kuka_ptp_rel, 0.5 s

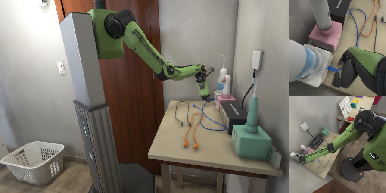R joints 30 17 60 -86 154, 589 -376 41, 62 -2 -78, -72 -40 -56, 15, tips 16 26 107, 17 68 108, 7 44 71, -10 40 64. Torso joints 814. Base. Camera -378 -829 373, 61 74 -27, 75 -65 -9

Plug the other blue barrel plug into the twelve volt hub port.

PTP_REL {A1 -18.28, A2 1.98, A3 27.01, A4 10.33, A5 -18.37}
GRIP(14.6)
SET_thumb({thumb_x 0.9, thumb_y -0.4, thumb_z 0.2})
SET_ring({ring_x 0.0, ring_y -0.2, ring_z 1.2})
